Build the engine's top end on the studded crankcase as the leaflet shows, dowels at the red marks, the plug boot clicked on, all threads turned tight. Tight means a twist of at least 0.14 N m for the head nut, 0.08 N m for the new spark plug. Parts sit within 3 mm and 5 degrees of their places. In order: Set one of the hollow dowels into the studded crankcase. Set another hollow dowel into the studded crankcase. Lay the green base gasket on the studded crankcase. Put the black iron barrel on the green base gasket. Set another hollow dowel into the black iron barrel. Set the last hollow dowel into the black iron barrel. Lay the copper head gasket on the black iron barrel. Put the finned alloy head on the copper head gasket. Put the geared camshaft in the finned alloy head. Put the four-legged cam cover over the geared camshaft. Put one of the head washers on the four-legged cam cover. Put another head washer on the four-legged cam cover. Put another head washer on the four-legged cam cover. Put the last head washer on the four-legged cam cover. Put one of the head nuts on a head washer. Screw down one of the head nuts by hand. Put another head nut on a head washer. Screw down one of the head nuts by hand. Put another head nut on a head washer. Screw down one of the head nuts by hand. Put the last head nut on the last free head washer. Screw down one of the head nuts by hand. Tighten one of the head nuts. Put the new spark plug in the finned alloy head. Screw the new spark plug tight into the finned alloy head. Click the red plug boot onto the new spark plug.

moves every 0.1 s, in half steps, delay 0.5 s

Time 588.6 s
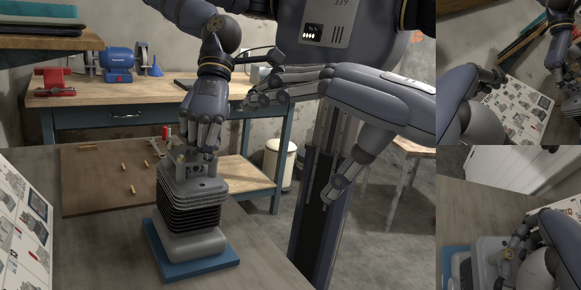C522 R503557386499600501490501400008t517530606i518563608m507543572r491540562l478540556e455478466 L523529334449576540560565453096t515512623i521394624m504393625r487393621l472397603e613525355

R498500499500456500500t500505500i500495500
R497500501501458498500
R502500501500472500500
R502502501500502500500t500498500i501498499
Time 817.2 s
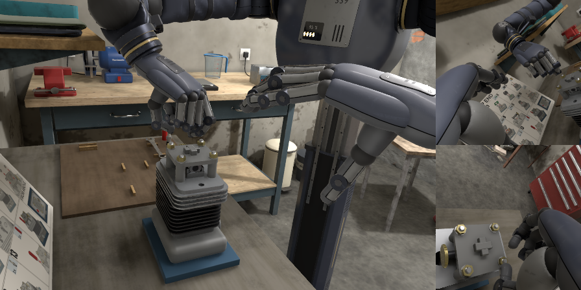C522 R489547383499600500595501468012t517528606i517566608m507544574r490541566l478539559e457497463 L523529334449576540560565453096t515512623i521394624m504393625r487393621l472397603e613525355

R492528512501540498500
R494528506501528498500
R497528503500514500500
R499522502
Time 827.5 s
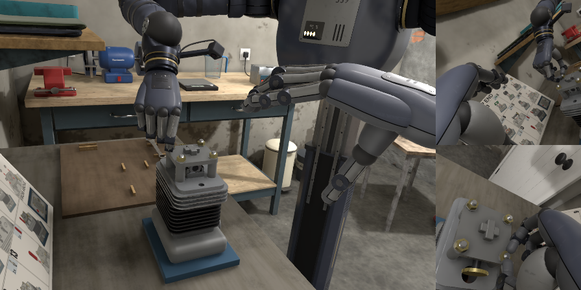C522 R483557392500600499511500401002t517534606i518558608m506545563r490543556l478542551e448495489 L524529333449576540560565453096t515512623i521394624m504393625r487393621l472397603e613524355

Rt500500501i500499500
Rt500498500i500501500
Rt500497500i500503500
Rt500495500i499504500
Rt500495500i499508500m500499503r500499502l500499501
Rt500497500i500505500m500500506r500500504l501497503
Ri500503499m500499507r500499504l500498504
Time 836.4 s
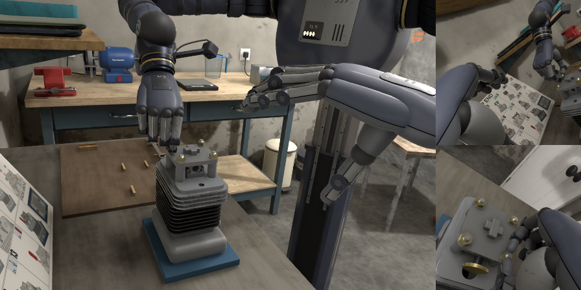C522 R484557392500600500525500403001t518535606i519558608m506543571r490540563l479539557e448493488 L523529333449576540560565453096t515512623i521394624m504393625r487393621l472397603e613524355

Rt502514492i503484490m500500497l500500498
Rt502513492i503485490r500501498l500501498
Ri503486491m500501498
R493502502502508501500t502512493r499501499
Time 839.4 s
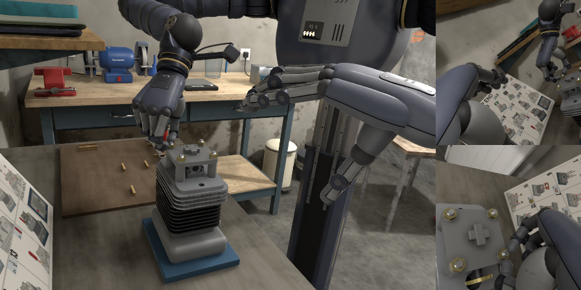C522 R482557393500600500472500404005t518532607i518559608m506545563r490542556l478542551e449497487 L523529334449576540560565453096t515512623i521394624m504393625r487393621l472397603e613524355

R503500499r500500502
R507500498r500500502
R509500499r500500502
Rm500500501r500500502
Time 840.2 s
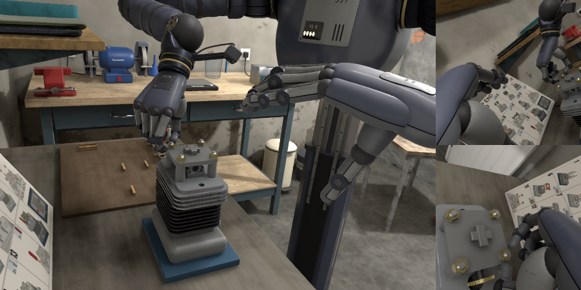C522 R483557393500600500472500404011t517528607i518566608m506543574r490540564l479539559e449497486 L523529334449576540560565453096t515512623i521394624m504393625r487393621l472397603e613524355

R500500500502450501500
R498498499500440500500e493472515
R499498497498444499500t500504500i500496500
R499498497498466499500t500505500i500495500
Ri500495500
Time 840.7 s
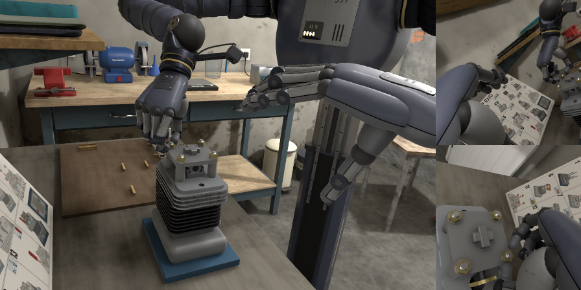C522 R484557392500600500475500403011t517528607i518566608m506543574r490540566l479539559e449497486 L524529334449576540560565453096t515512623i521394624m504393625r487393621l472397603e613524355

Ri501495500
Rt500501500i501495500
Rt500502500
Rt500503499i500499499
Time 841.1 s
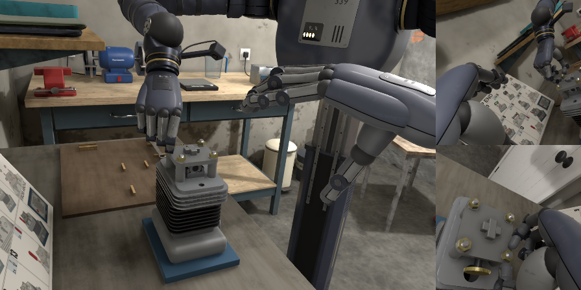C522 R483557392500600500512500401010t517529607i518565608m506543574r490540566l479539559e448493488 L523529334449576540560565453096t515512623i521394624m504393625r487393621l472397603e613525355

Rt501502498i501495497
Rt501509494i502488493m500500497r500501498l500501498
Rt502516490i504481488r500500497l500500497
Rt502518489i504480486m500500497r500500497l501500497
Rt502519489i504481487m500500497r500500497l501500497
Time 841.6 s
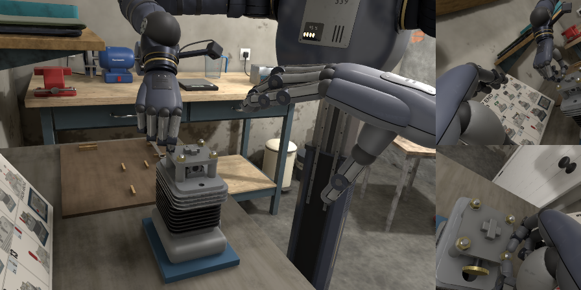C522 R483557392500600500517500401003t517534607i518559609m506543574r490540566l479539559e448492488 L524529333449576540560565453096t515512623i521394624m504393625r487393621l472397603e613525355

Rt502518490i504481488m500500497r500500497
Ri504482488m500500497r500500497l500500498
Rt502516491i504482489m500500497r500500497l500500498
R499502502500502500500t502515492i504484490m500500497l500501498
R497502503500516500500t502514492m500500497r500501498l500501498
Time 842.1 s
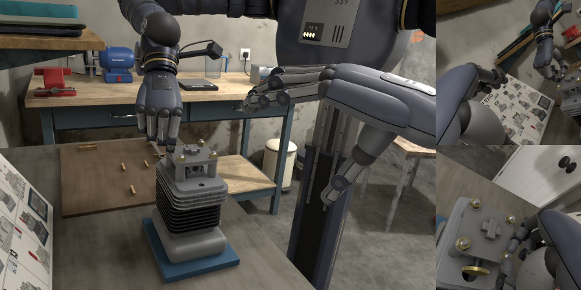C522 R483557392500600500517500401001t518535606i519558608m507543571r490540563l479539556e448492488 L524529333449576540560565453096t515512623i521394624m504393625r487393621l472397603e613525355

R497502503502530501500t502513493i503485491m500500497r500501498
R495502503502524501500i503486491m500501498l500501499
R495502503500510500500t502512493m500501498r499501499l500501499
Ri502487492m500501499
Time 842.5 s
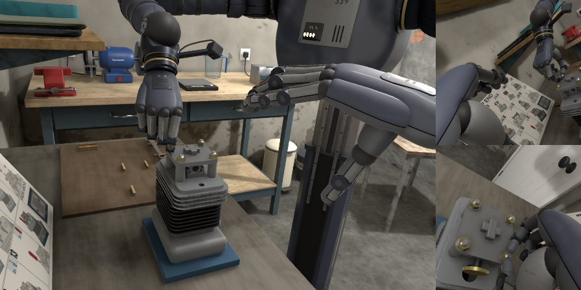C522 R483557392500600500516500401001t517535606i518558609m507543567r490540559l479539554e448492488 L524529333449576540560565453096t515512623i521394624m504393625r487393621l472397603e613525355

Rt502511494m500501499r500501499l500501499
R497502503500502500500r500501499
R497502503500512500500
R497502503500522500500
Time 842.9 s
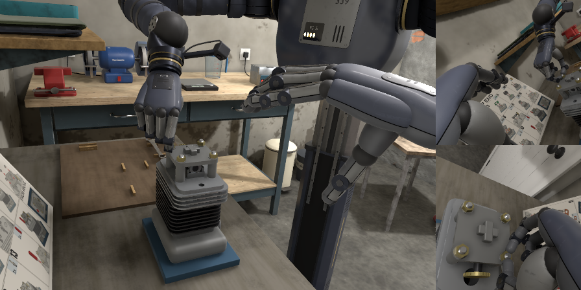C522 R483557392500600500502500400001t517535606i519558609m507544564r490541557l479541552e448493488 L524529333449576540560565453096t515512623i521394624m504393625r487393621l472397603e613525355

R497502503500516500500
hold
hold
R497502503502514501500
R496502505502522501500
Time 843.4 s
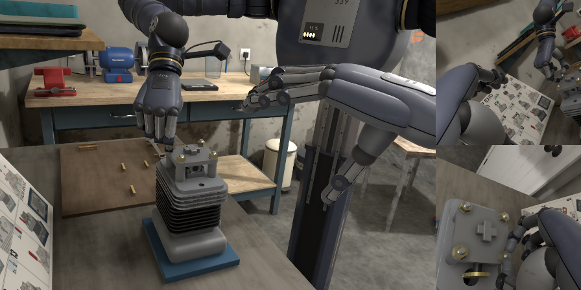C522 R483557392500600500498500400002t517535606i520558609m507545563r490542556l478542551e448494488 L524529333449576540560565453096t515512623i521394624m504393625r487393621l472397603e613525355

R495502503500516500500
R495502503
Rt504512494r500501500
R495502503500502500500
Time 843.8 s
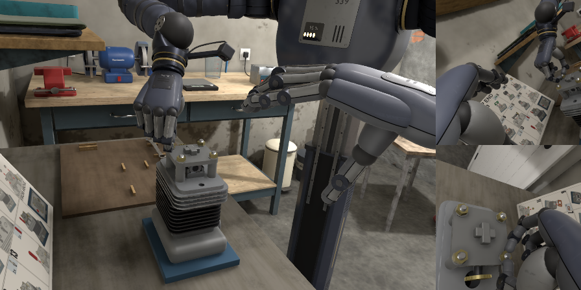C522 R483557392500600500491500400002t517534606i520558609m507545563r490542556l478542551e449495488 L524529333449576540560565453096t515512623i521394624m504393625r487393621l472397603e613525355

hold
Rt503509495i500489493
Rt501503498i500496498
Rt500499500i501501500
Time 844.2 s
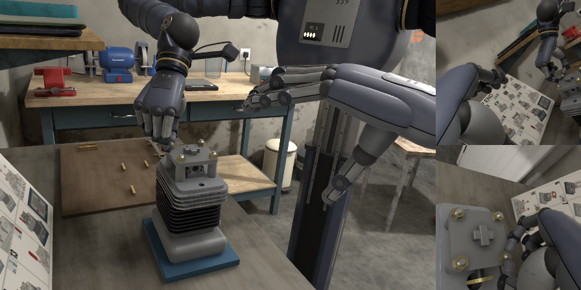C522 R483557392500600500481500402002t516534606i521558609m507545563r490542556l478542551e449496487 L524529333449576540560565453096t515512623i521394624m504393625r487393621l472397603e613525355

Rt499498500i501502500
Rt499496500i500504500
Rt500495500i500504500
Ri499507499m500499505r500498503l500498504
Rt501498500i498504499m500498507r500497504l500499503
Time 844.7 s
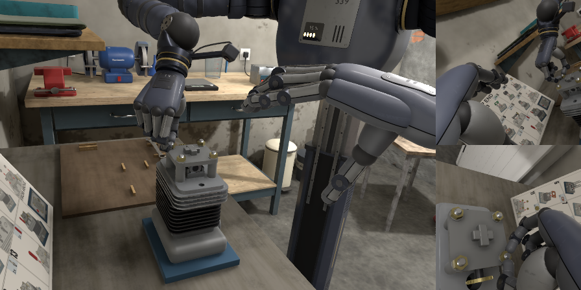C522 R483557392500600500481500402002t516534606i519558608m507545563r490543556l478542551e449496487 L524529333449576540560565453096t515512623i521394624m504393625r487393621l472397603e613525355

Rm500498507r500498506l501498506
Ri498500500m500500506l500500503
Rt501500500m500500505l500500503
R504500501r500500502l500500502
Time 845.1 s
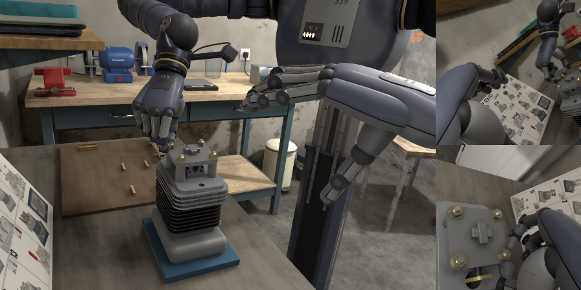C522 R482557393500600500480500402008t516530606i520562609m507545563r490543556l478542551e449496487 L523529334449576540560565453096t515512623i521394624m504393625r487393621l472397603e613525355

R506500500r500500502
Rr500500502
Rr500500502l501500501
hold
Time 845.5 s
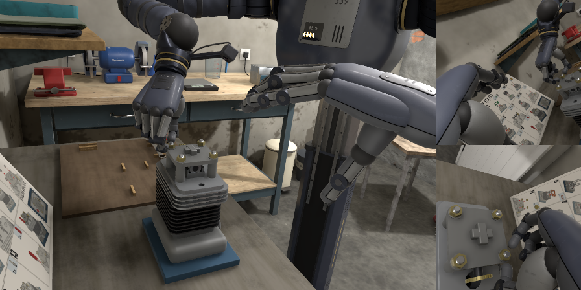C522 R483557392500600500480500402011t517528606i518566608m507543571r490540562l478540556e449496487 L523529334449576540560565453096t515512623i521394624m504393625r487393621l472397603e613525355

hold
R502486501l500499501
R507470498
R517464493500502500500e500478487
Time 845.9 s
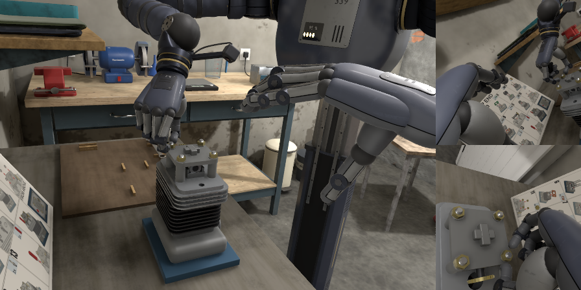C522 R483557392500600500480500402011t517528606i517566608m507543574r490540564l478540558e449496487 L524529334449576540560565453096t515512623i521394624m504393625r487393621l472397603e613525355

R531466489
R545478485502504501500
R550490480500506500500
R553500479
R552508481500504500500
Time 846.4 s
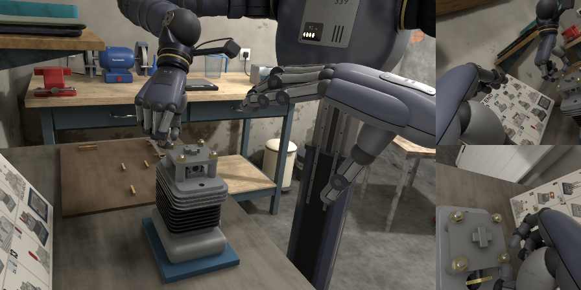C522 R484554392500600500480500402011t517528606i517566608m507543574r490540566l479539560e449495486 L523529334449576540560565453096t515512623i521394624m504393625r487393621l472397603e613525355

R545520485
R533532489500504500500e514514469
R516534495e510514482
R505526497
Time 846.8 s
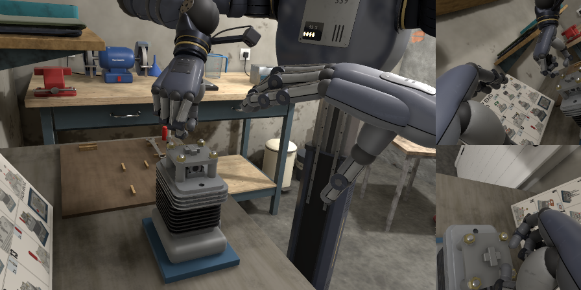C522 R492549389500600500477500403011t517528606i517566608m507543574r490540566l479539560e450493479 L524529334449576540560565453096t515512623i521394624m504393625r487393621l472397603e613525355

R500516500
hold
hold
hold
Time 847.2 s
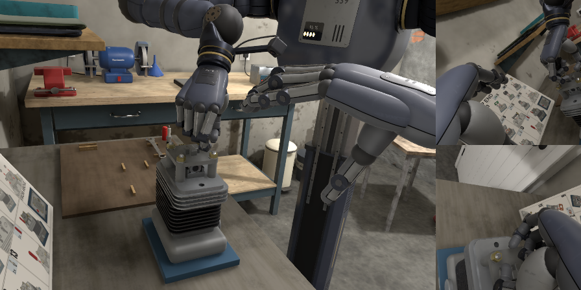C522 R502553385500600501475501403011t517528606i517566608m507543574r490540566l479539560e454496470 L524529334449576540560565453096t515512623i521394624m504393625r487393621l472397603e613525355

R502498501500498500500
R499498502500496500500
R499498502500496500500
R500498500500496500500
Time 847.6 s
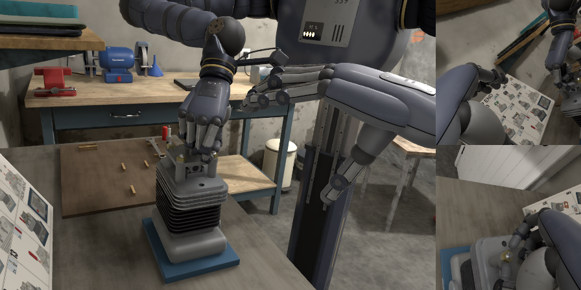C522 R503557385500600500474500403011t517528606i517566608m507543574r490540566l479539560e455498469 L523529334449576540560565453096t515512623i521394624m504393625r487393621l472397603e613525355

hold
R500500500
hold
Rt500505500i500495500
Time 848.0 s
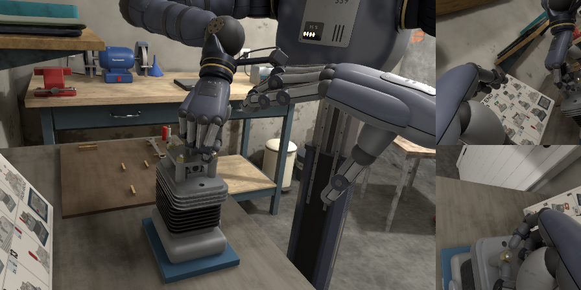C522 R503557385500600500476500403011t517528606i517566608m507543574r490540566l479539560e455498469 L524529334449576540560565453096t515512623i521394624m504393625r487393621l472397603e613525355

hold
Ri501495500
Ri501495500
Ri501495500
Rt500501500
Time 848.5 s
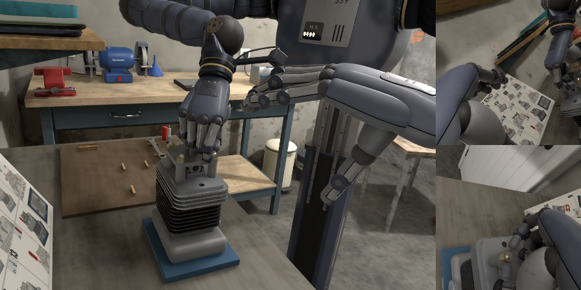C522 R503557385500600500478500403011t517528606i517566608m507543574r490540566l479539560e454497469 L524529334449576540560565453096t515512623i521394624m504393625r487393621l472397603e613525355

Rt500503500i500500499
Rt500502499i500496498
Rt501509495i502489494m500500498r500500498l500501498
Rt502516490i503482489m500500497r500500497l501500497
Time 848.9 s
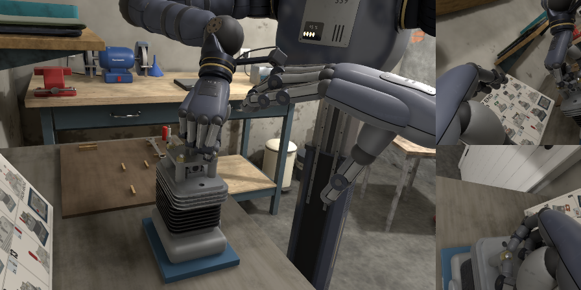C522 R503557385500600500478500403003t517533606i518559608m507543574r490540566l479539560e454497469 L524529334449576540560565453096t515512623i521394624m504393625r487393621l472397603e613525355

Rt502518489i504481487m500500497l501500497
Rt502519489i503481487m500500497r500500497l501501497
Rt502518490i503481488m500500497r500500497l501500497
Rt502517490i503482488m500500497l500500498
Rt502516491i503483489m500500497r500500497l500500498
R499502502500508500500t502515491i503484490m500500497l500500498
R499502504500526500500t502514492i503485491m500500497r500501497l500501498
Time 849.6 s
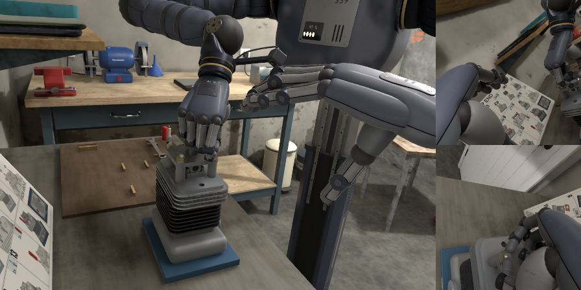C522 R502557385500600500477500403001t518535606i519558608m507543571r490540563l479539557e454497469 L523529334449576540560565453096t515512623i521394624m504393625r487393621l472397603e613525355

R497500503499528502500t502513492m500500497l500501498
R497500503499516502500t502513493i503486491m500501498
Rt502512493r499501499l500501499
Ri503486492m500501499
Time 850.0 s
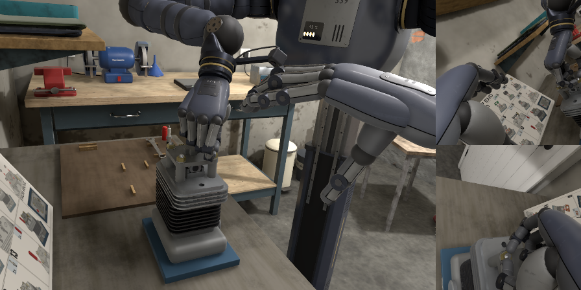C522 R503556385500600500478500403001t518535606i519558609m507543568r490540560l479539554e454497469 L523529334449576540560565453096t515512623i521394624m504393625r487393621l472397603e613525355

Rm500501499r500501499l500501499
R497502503500506500500i502487492r500502499
R496502505500518500500t502511494i503487492
R499502504500520500500
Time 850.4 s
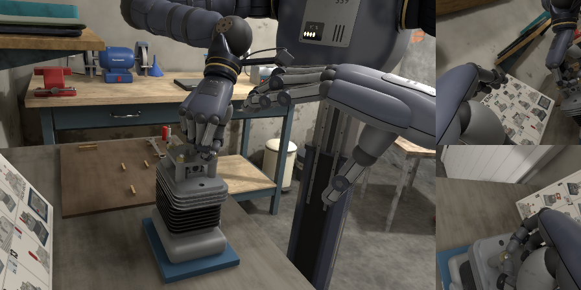C522 R503556385500600500463500407001t517535606i518558609m507544564r490541557l479541552e456499467 L524529333449576540560565453096t515512623i521394624m504393625r487393621l472397603e613525355

hold
hold
Rt503511494
hold
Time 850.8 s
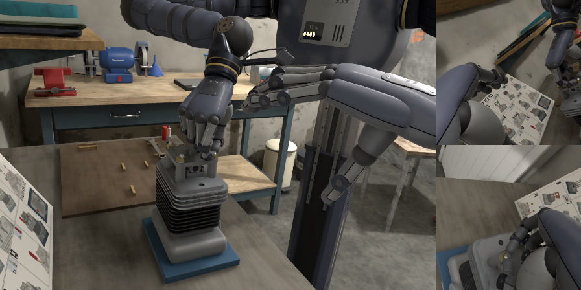C522 R502556385500600500463500407002t517535606i518558609m507545563r490542556l478542551e456499467 L524529333449576540560565453096t515512623i521394624m504393625r487393621l472397603e613525355

R499502504500508500500
R499502504500518500500
R499502504500520500500
hold
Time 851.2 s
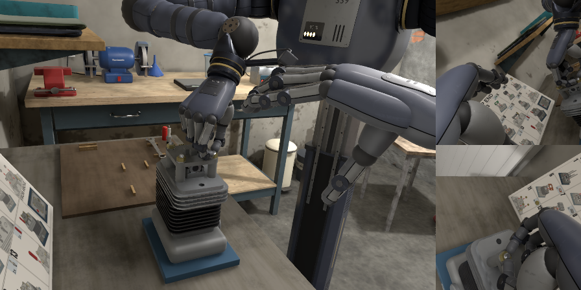C522 R502556385499600500454500411002t516534606i518558609m507545563r490543556l478542551e457500465 L524529333449576540560565453096t515512623i521394624m504393625r487393621l472397603e613525355

hold
Rt502509496i502490495
Rt501503499i501496499
Rt500499500i500501500
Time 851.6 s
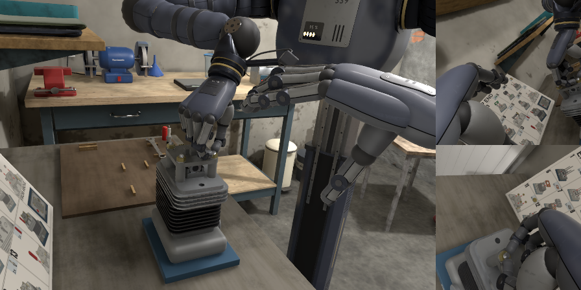C522 R502556385500600500449499414002t517534606i518558608m507545563r490543556l478542551e457501464 L524529333449576540560565453096t515512623i521394624m504393625r487393621l472397603e613525355

Rt499497500i499502500
Rt500496502i499504500
Rt500495500i499504500
Ri499507499m500499505r500498504l500498504
Ri499505499m500499506r500499504l500499503
Ri500502499m500500506r500498507l501498505
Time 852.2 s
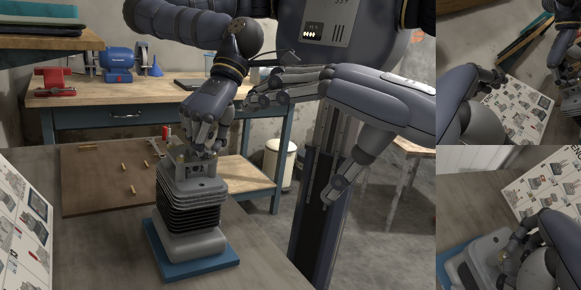C522 R502556385499600500445499417002t517534606i519558609m507545563r490543556l478542551e458501463 L524529334449576540560565453096t515512623i521394624m504393625r487393621l472397603e613525355

Rt501500500m500500506r500500504
Rm500500505r500500503l500500502
R503498499r500500502l500500502e502492494
R505498497m500500502r500500502l501499502
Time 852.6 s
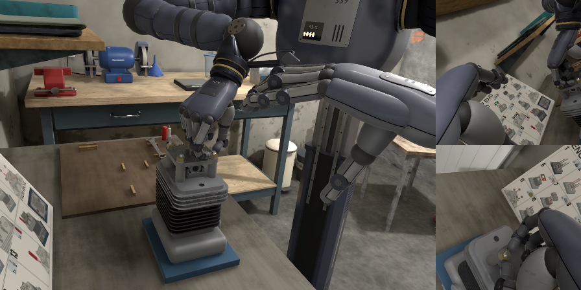C522 R502557386499600500445500417010t517529606i518563608m507545564r490542557l478541551e458501463 L523529334449576540560565453096t515512623i521394624m504393625r487393621l472397603e613525355

Rr500500502l501499503
R502502501r500500502
Rr500499501
hold
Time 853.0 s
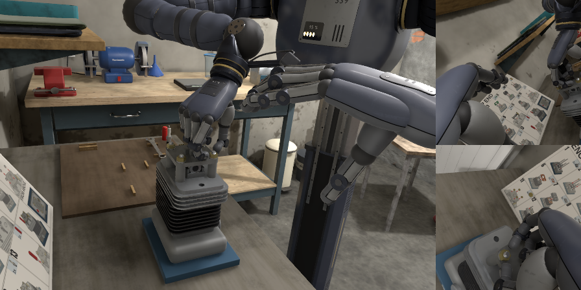C522 R502557386499600500445500417011t517529606i518566607m507544572r490541563l479539556e458501463 L524529334449576540560565453096t515512623i521394624m504393625r487393621l472397603e613525355

R500500500501498498500
R500500500501488498500
R500498500500474500500
R500498500500454500500
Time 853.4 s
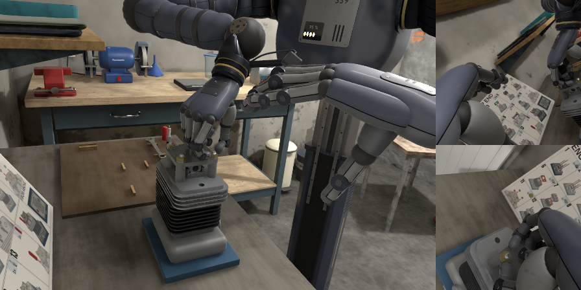C522 R503557385499600500445499417011t518529606i518566607m507544574r490541565l479539559e458500463 L524529333449576540560565453096t515512623i521394624m504393625r487393621l472397603e613525355

R500500500500436500500e477478541
R497500501500424500500
R500500500500418500500
R500500500501420498500e487464521
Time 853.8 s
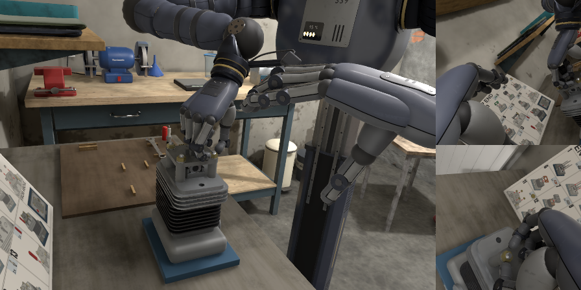C522 R503557385500600500448500415011t518529606i518566607m507544574r490540566l479539560e458500464 L524529333449576540560565453096t515512623i521394624m504393625r487393621l472397603e613525355

R499498497499428497500e494460506
R499498496499432497500
R501498496500434500500
R501500498500440500500
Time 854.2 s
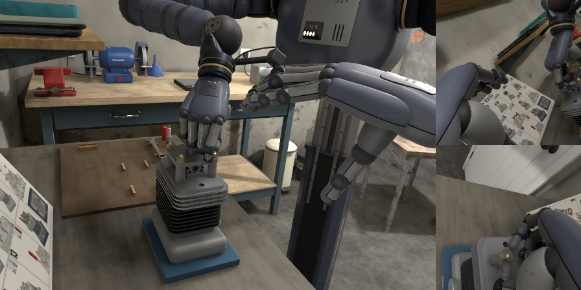C522 R503557385499600501490501401011t518529606i518566607m507544574r490540566l479539560e454496471 L523529334449576540560565453096t515512623i521394624m504393625r487393621l472397603e613524355

R501500498499452497500
R500500500499468497500
Rt498500500
R498504499500496500500t498499500
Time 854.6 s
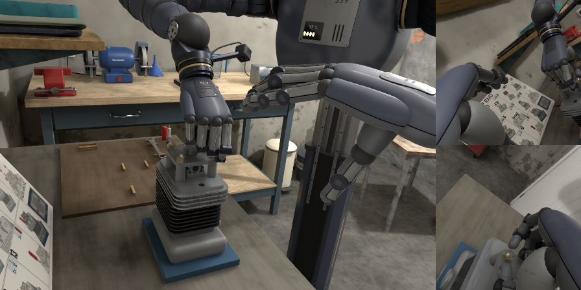C522 R503557385500600501544501410011t518529606i518566607m507544574r490540566l479539560e452489473 L524529334449576540560565453096t515512623i521394624m504393625r487393621l472397603e613524355

Rt497499501
hold
Rt497500501
R496504499t497500500
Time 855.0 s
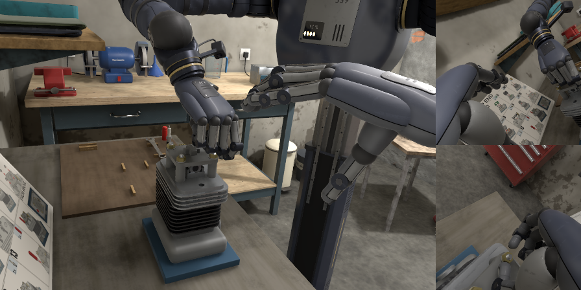C522 R503556385500600500571500430011t519528606i518566607m507544574r490540566l479539560e453493471 L524529334449576540560565453096t515512623i521394624m504393625r487393621l472397603e613524355

Rt498505500i500495500
Rt499505500
hold
Ri500495500
Rt499502500
Rt499502500i500496500
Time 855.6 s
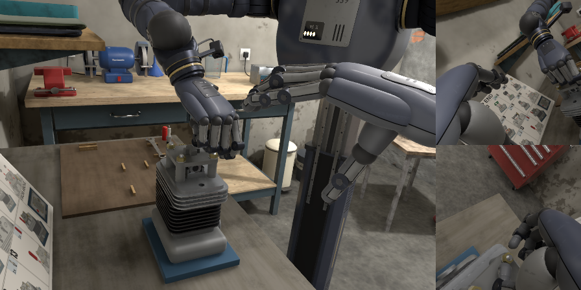C522 R504556385500600500573500432011t518528606i518566607m507544574r490540566l479539560e453493470 L524529334449576540560565453096t515512623i521394624m504393625r487393621l472397603e613524355

Rt499503500i500501500
Rt500503500i500501500
Rt500501499i501497499
Rt500502498i501494498m500500499r500500499l500501499
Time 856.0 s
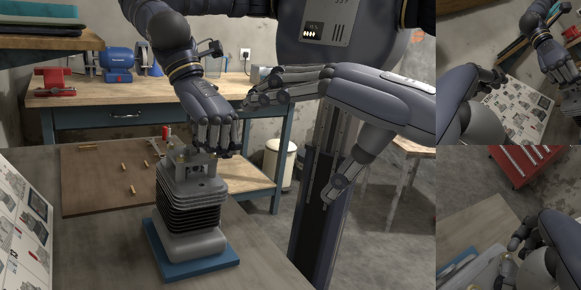C522 R503556385500600500574500432005t518532607i518561608m507544574r490540566l479539560e453493471 L524529334449576540560565453096t515512623i521394624m504393625r487393621l472397603e613524355

Rm500500498r500500498l500501498
Rm500500497
Rt500504498r500501498l500500498
Rt500505498i501495497m500500498r500501498
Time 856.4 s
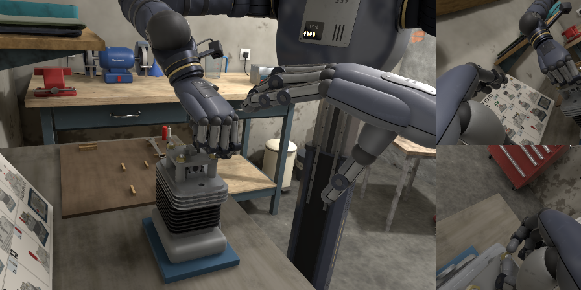C522 R503556384500600500574500432002t518535607i518559608m507544574r490540566l479539560e453493471 L524529334449576540560565453096t515512623i521394624m504393625r487393621l472397603e613524355

Ri501494497
R497502501500508500500t500506497m500500498r500500498l500500499
R496502501500528500500i501493496
R494502500500536500500t501507497i502492496m500500498l501501498e496476507
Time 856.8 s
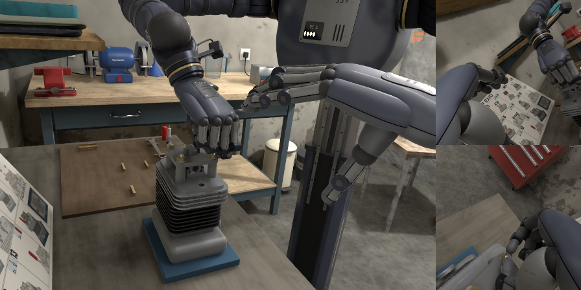C522 R503556384500600500574500432002t518534606i518558608m507544572r490540564l479540558e453493470 L524529333449576540560565453096t515512623i521394624m504393625r487393621l472397603e613524355

R494502500500522500500
Rt502508496i502490495r500501499
hold
Rt501509495i501489494m500500499r500501498l500500499
R496504501500506500500t501510495m500500498
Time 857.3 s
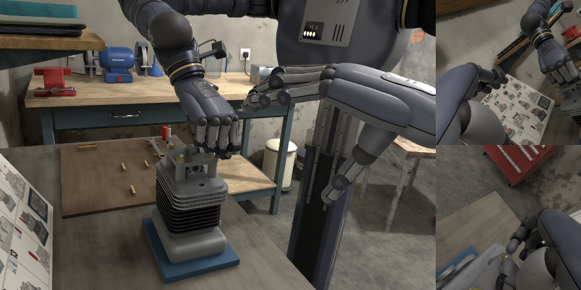C522 R503556384500600500567500426002t517534606i518558608m507544569r490541562l478539556e453492471 L524529334449576540560565453096t515512623i521394624m504393625r487393621l472397603e613524355

R494504500499516502500t501511495i501488493
R494504500499520502500r499500499l500500499
R494504500502514501500t502512494i501487492m500500499l500501499
hold
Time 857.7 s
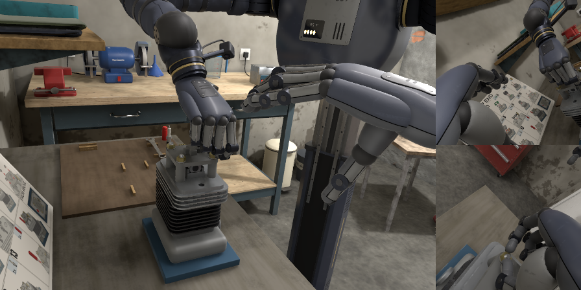C522 R503556384501600500560499420002t518534606i520558608m507544568r490542561l479540555e453490472 L524529334449576540560565453096t515512623i521394624m504393625r487393621l472397603e613524355

R494504500500502500500t503513493i502486491m500501498r500501499l500501499
hold
Rt502515492i503485491r500501498l500500499
R494504500500506500500
